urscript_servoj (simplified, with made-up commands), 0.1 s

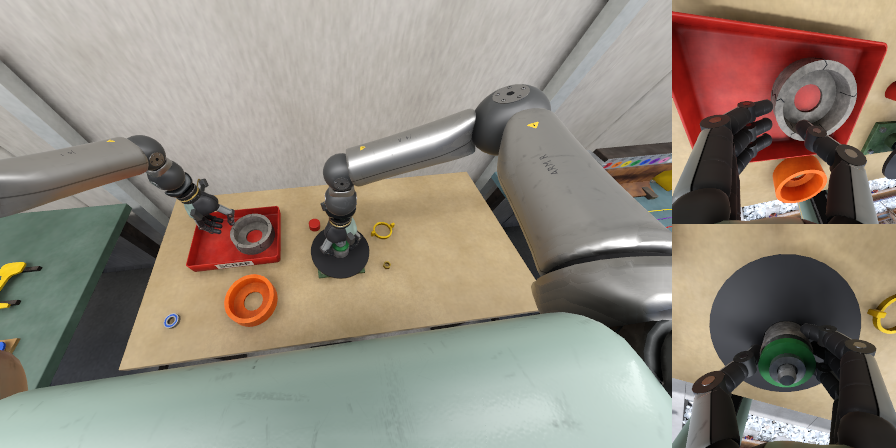R joints 92 18 -116 103 -65 -4 -124, 461 -64 104, 0 0 -100, 47 -88 1, 51, tips 0 -32 144, 23 27 145, 0 37 147, -23 28 146. L joints 91 44 -117 75 -57 17 -145, 595 309 108, 0 -21 -98, 0 -98 21, 27, tips 0 23 145, 23 -21 147, 0 -21 147, -23 -21 146. Torso joints 847. Base. Head -7 56. Camera 127 -7 741, 55 -7 -83, -13 -99 0
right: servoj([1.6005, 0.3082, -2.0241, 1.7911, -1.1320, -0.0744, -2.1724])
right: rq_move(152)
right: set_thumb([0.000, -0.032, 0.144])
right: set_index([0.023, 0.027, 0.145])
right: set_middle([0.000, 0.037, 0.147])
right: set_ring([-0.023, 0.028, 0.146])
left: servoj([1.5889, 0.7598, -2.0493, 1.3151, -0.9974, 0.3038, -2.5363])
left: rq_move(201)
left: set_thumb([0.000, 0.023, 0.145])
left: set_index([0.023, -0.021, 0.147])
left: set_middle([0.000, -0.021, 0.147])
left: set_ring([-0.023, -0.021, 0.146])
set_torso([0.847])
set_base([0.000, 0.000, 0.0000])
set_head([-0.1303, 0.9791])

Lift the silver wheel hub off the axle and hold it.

right: servoj([1.6143, 0.3090, -2.0248, 1.8015, -1.1330, -0.0657, -2.1637])
right: rq_move(182)
right: set_thumb([0.000, 0.003, 0.130])
right: set_index([0.023, 0.011, 0.142])
right: set_middle([0.000, 0.010, 0.141])
right: set_ring([-0.023, 0.010, 0.142])
left: servoj([1.5880, 0.7602, -2.0493, 1.3160, -0.9962, 0.3027, -2.5360])
left: rq_move(200)
left: set_thumb([0.000, 0.024, 0.145])
left: set_middle([0.000, -0.022, 0.147])
set_base([0.000, 0.000, -0.0003])
set_head([-0.1317, 0.9774])
